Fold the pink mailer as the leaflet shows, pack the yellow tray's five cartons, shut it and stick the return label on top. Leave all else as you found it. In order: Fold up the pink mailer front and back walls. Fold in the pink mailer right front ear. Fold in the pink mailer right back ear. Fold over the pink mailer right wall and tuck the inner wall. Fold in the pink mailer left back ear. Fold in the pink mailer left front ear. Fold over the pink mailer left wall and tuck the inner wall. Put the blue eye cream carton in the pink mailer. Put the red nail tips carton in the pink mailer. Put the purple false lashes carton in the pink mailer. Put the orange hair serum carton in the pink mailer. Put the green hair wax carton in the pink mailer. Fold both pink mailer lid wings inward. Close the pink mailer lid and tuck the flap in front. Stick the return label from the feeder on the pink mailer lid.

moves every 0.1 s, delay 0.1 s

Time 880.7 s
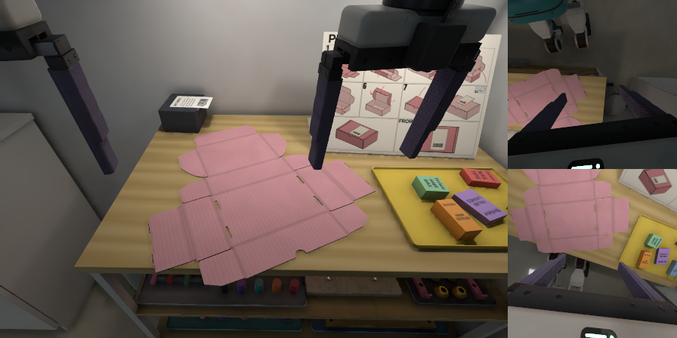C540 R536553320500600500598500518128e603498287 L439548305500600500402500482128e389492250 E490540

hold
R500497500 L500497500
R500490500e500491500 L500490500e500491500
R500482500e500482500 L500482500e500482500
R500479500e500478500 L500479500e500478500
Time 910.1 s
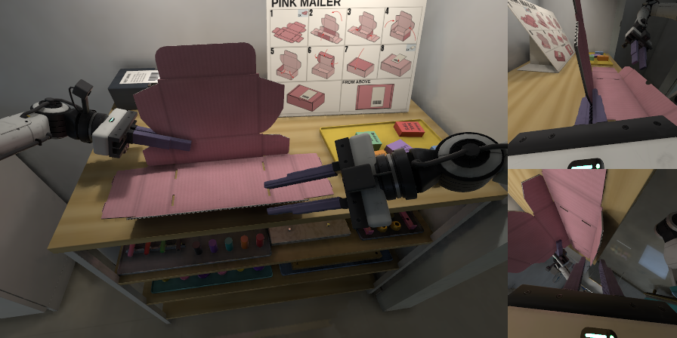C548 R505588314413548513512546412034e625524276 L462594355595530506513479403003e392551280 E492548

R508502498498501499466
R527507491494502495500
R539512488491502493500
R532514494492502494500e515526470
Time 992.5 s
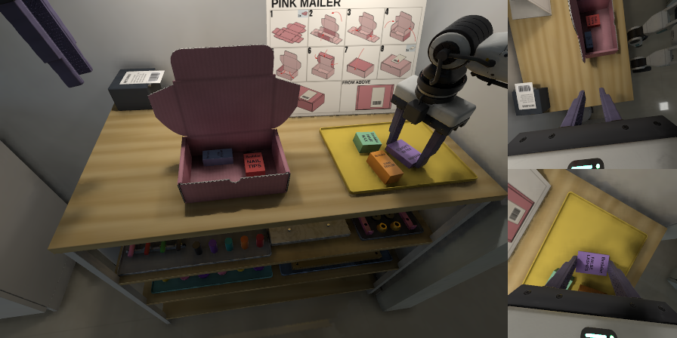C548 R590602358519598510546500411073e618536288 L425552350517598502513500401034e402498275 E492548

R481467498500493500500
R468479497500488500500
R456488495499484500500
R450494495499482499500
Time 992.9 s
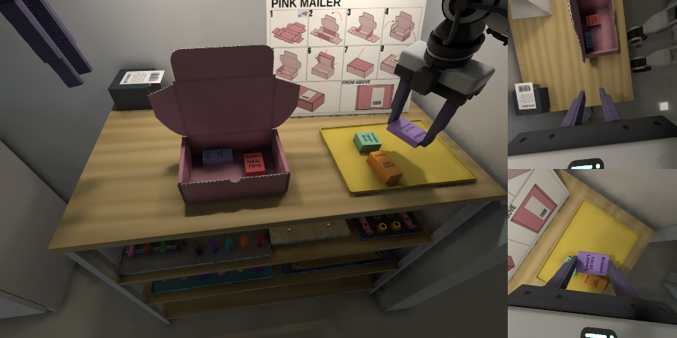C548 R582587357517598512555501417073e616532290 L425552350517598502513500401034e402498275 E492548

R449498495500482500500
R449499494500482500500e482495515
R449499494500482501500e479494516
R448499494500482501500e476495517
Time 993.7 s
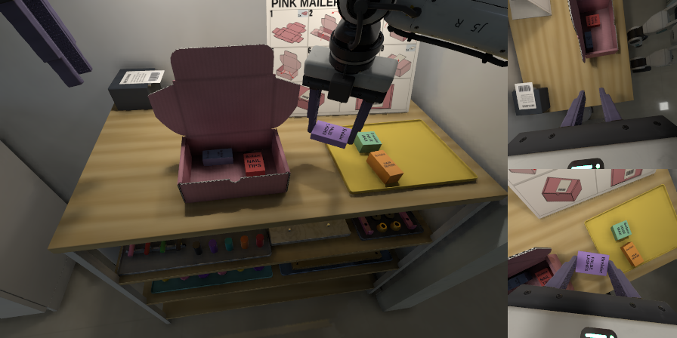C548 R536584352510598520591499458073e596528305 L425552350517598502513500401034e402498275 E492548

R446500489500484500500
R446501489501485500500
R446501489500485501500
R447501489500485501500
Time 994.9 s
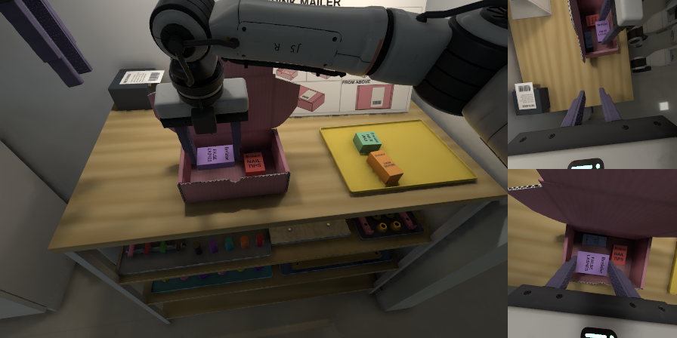C548 R479591340498598521599499513073e554530315 L425552350517598502513500401034e402498275 E492548

R501524500500500500500
R500522500
R500521500
R501513500
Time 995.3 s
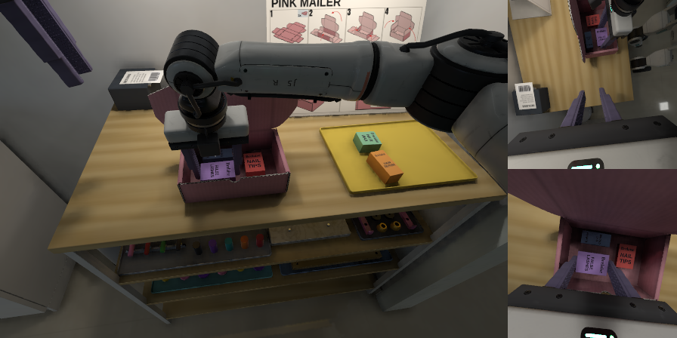C548 R479602340498598521599499514073e555536315 L425552350518598502513500401034e402498275 E492548

hold
hold
hold
R500502500500500500510
R500502500500500500508
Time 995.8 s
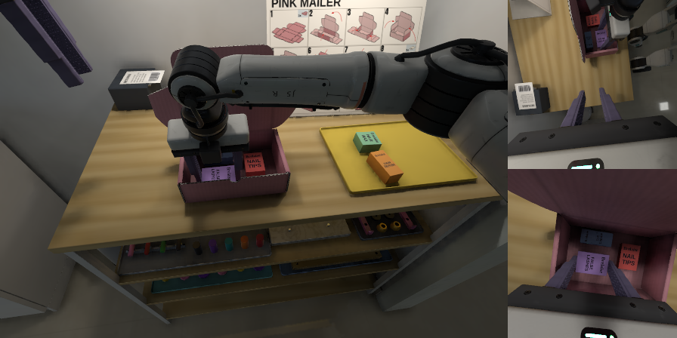C548 R479605340498598521599500514073e555537315 L425552350518598502513500401034e402498276 E492548

hold
hold
hold
hold
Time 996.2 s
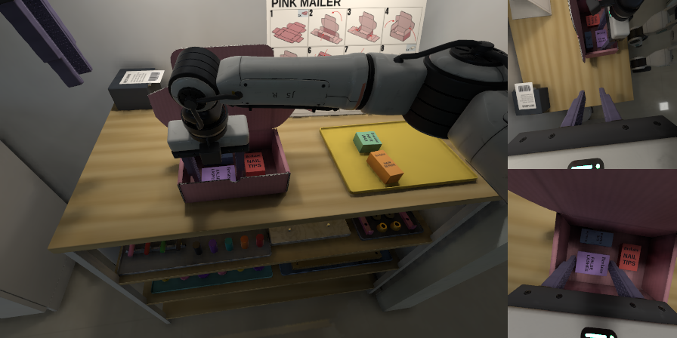C548 R479606340498598521599499514081e555538315 L425552350518598502513500401034e402498275 E492548

R500489500
R500470500
R501458500
R502457500
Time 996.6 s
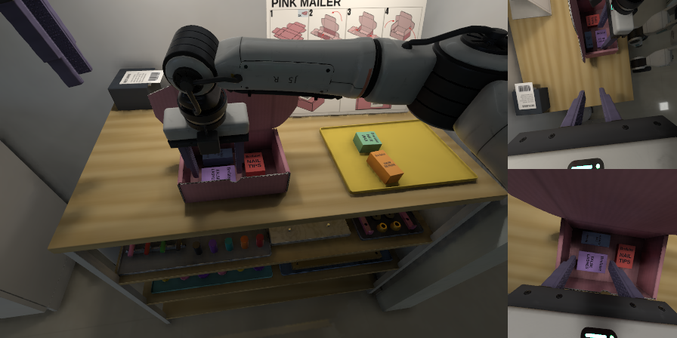C548 R479597340497598521599500514081e555535315 L425552350518598502513500401034e402498275 E492548

R504466501
R508479502
R519490504
R532496507500499500500
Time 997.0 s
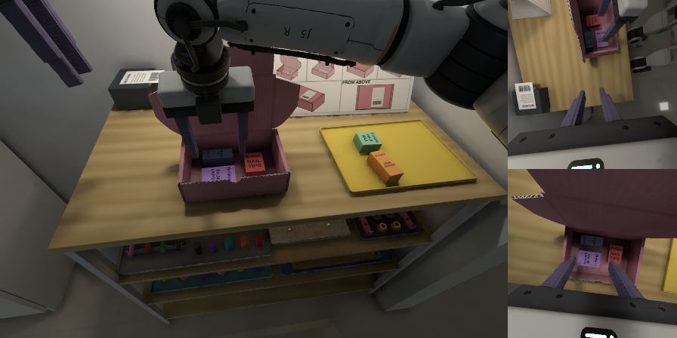C548 R482585341497598521599500514081e556527314 L425552350518598502513500401034e402498275 E492548

R543499510500498500500
R549500511499498500500
R550500511499498499500
R550501511
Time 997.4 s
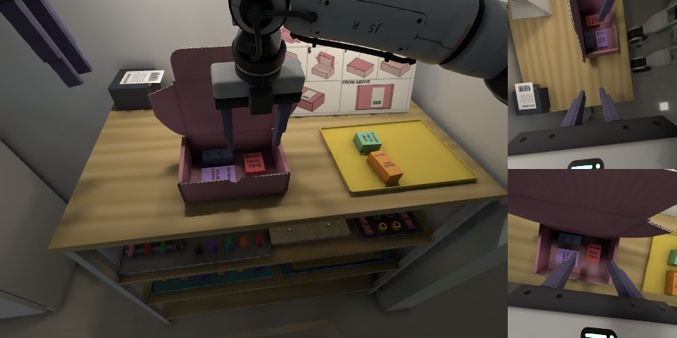C548 R501584345496598521599500516081e573528313 L425552350518598502513500401034e402498275 E492548

R550500510500499500500
R551500510500498500500
R551499508500498499500
R551498504500498499500
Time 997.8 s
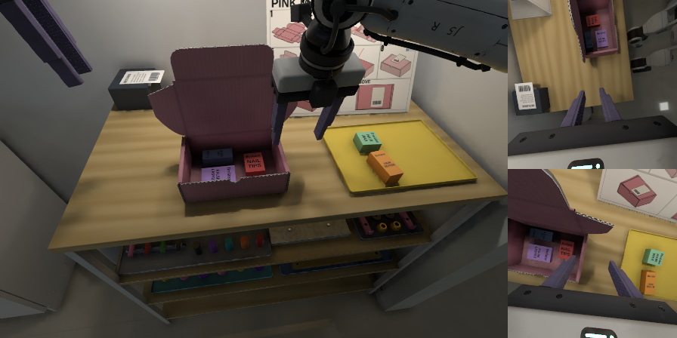C548 R523584349496598521598500519081e592530307 L425552350518598502513500401034e402498275 E492548

R551496500500497500500
R551495495499497500500
R550494491499496499500
R549493489500496499500e533498467
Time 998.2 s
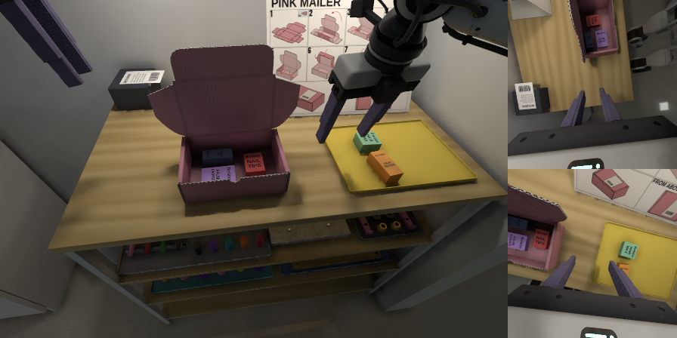C548 R546582349495598521597500524081e609531296 L425552350518598502513500401034e402498275 E492548

R538495490500497499500
R518497495
hold
hold
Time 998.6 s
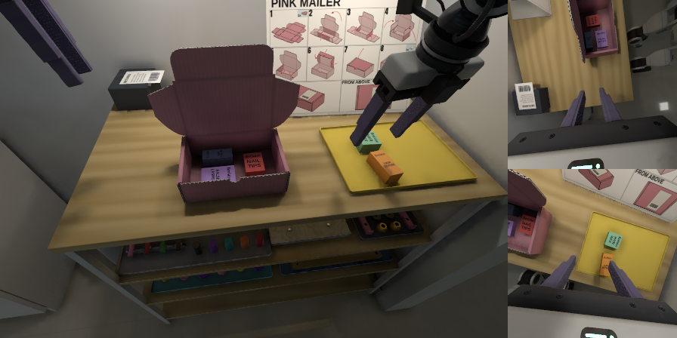C548 R559580345495598521596500527081e620531286 L425552350518598502513500401034e402498276 E492548

hold
R513509500500500500475
R526518500
R529522500499501501500
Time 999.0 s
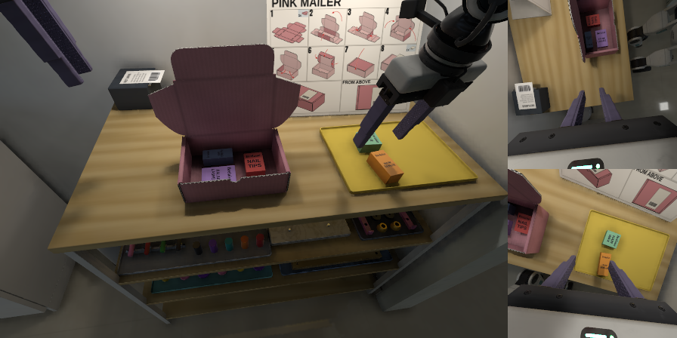C548 R564584346495598520596499527081e622533282 L425552350518598502513500401034e402498275 E492548

R524523500
R516525500
R510525500
R505525500
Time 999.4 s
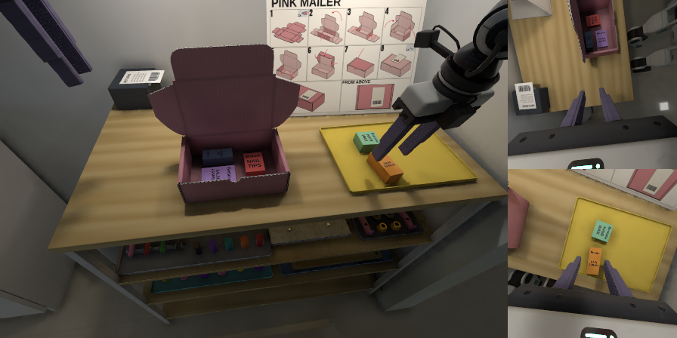C548 R572595346494598520596500527056e626536277 L425552350518598502513500401034e402498275 E492548

R501525499
R500521500
R500516500
R500509500
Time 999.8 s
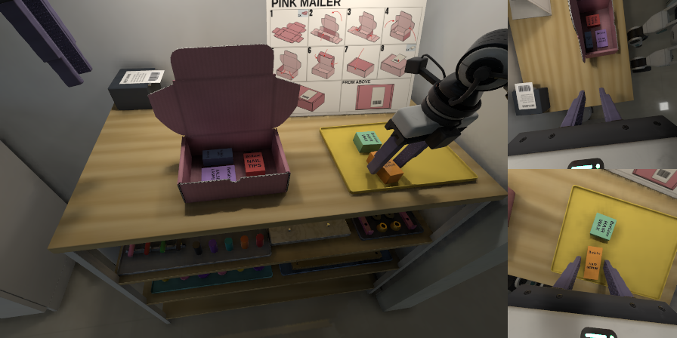C548 R572603345494598520596500527056e626538276 L425552350518598502513500401034e402498275 E492548

hold
hold
R500500500500500500460
R500500500500500500460
R500500500500500500460
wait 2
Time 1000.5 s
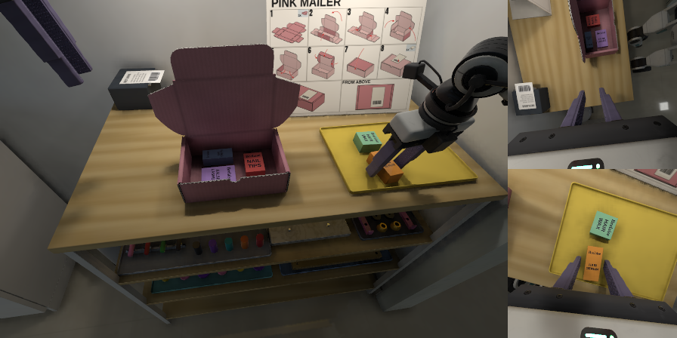C548 R572605345495598520596500527049e626539276 L425552350518598502513500401034e402498275 E492548

R500500500500500500463
hold
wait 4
R500480500
R498461500
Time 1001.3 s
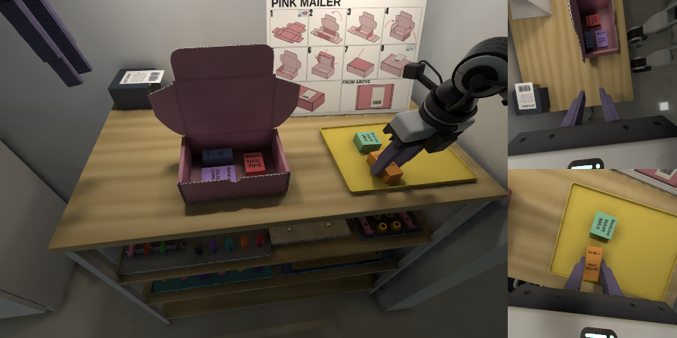C548 R572604345495598519596500527033e626539276 L425552350518598502513500401034e402498275 E492548

R492458501
R484467503500501500500
R471477506500502500500e483489524
R458486508500503500500e476488531
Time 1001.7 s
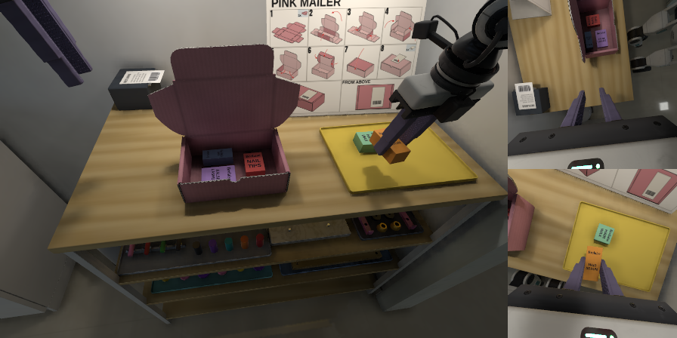C548 R567588346494598520597500525033e624535279 L425552350517598502513500401034e402498275 E492548

R452492509500503499500e472493534
R450496509500503500500e469495533
R449499507500502501500
R449499506501502501500
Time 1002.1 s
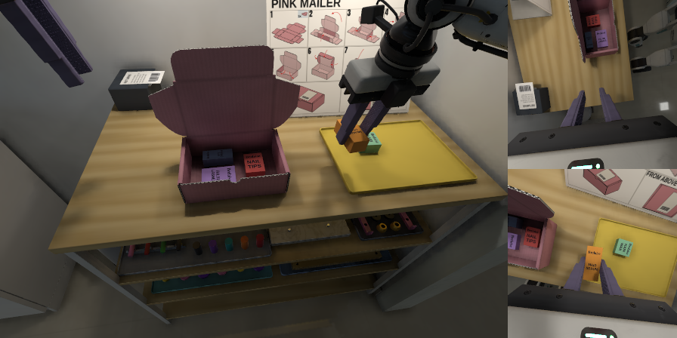C548 R546585350496598519598500521033e612532294 L425552350517598502513500401034e402498275 E492548

R448498504501503500500
R448499501500503500500
R448500499500502501500
R449501497501502501500
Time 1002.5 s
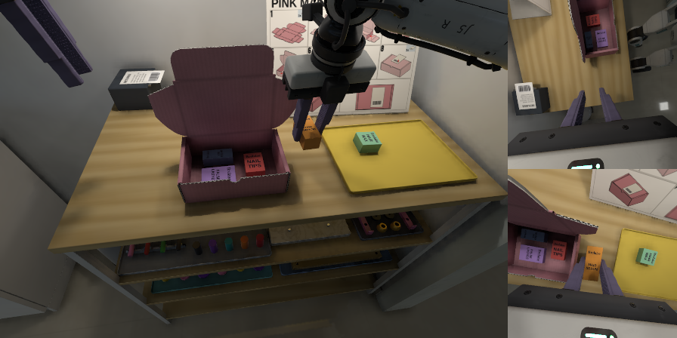C548 R523584351497598520599499517033e595530306 L425552350517598502513500401034e402498275 E492548

R450502496501503501500
R453502496
R466505497500501500500
R481510498500501500500
